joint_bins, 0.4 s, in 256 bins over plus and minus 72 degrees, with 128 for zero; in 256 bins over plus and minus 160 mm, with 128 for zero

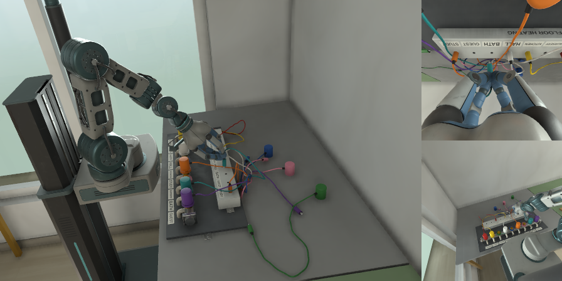R joints 95 -130 -2 146 21 4 -16, 399 -69 131, 61 -2 -79, 59 68 43, 0, tips 0 -8 160, 11 0 161, 0 10 159, -13 0 160. Torso joints 581. Base. Camera 291 -1046 782, 7 85 -52, 98 -14 -10

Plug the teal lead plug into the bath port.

130 128 129 127 127 127 127 0 128 128 128 128 128 128 128 128 128 128 128 128 129 128 128 128
